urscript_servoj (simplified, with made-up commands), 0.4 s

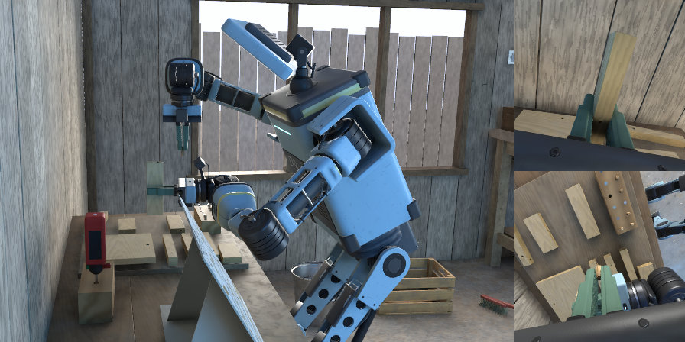R joints 134 25 -86 102 -71 98 -1, 444 -78 1087, -1 -1 -100, -98 17 1, 6. L joints 75 25 -80 120 -35 -82 80, 545 38 983, 99 -11 0, -11 -99 0, 15. Torso joints 414. Base. Camera 658 1753 1405, -23 -95 -21, -97 23 2
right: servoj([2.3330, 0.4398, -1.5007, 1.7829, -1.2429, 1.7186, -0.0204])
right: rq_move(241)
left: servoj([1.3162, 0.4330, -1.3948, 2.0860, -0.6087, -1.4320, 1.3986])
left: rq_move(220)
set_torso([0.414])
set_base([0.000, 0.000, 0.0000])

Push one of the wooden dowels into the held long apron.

right: servoj([2.3567, 0.1398, -1.5083, 1.3255, -1.2702, 1.7635, -0.0849])
right: rq_move(255)
left: servoj([1.3182, 0.4330, -1.3937, 2.0884, -0.6075, -1.4329, 1.3965])
left: rq_move(255)
